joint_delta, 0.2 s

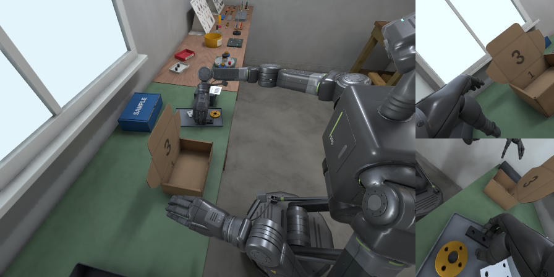R joints 81 33 -72 46 111 -85 -86, 596 -240 819, 0 0 -100, -8 100 0, 37, tips 15 20 125, 21 72 126, 4 72 126, -13 72 122, -28 75 110. L joints 13 35 11 133 37 -65 11, 492 288 949, 57 -11 -81, -80 14 -58, 96, tips 15 12 123, 21 -106 124, 4 -106 125, -13 -107 122, -28 -103 103. Torso joints 223. Base. Camera 389 470 1489, 17 -64 -74, -97 -26 0

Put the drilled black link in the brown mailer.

R498499501505500503503478t500512500i500488500m500488500r500488500l500490500 L500500500501500499500500t500500501i500501501m500500500r500500500l500499499 B500500500
